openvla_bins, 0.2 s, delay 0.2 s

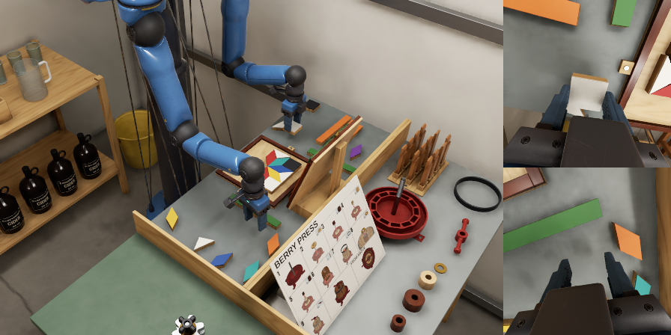R 12 173 1682, 5 75 65, 67 46 -58, 53. L 159 -170 2024, 0 71 70, -63 54 -56, 52. Base. Camera 1349, 0 -72 -69

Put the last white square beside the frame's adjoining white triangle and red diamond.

124 155 101 126 132 130 145 100 144 110 128 128 128 115 128 128 128
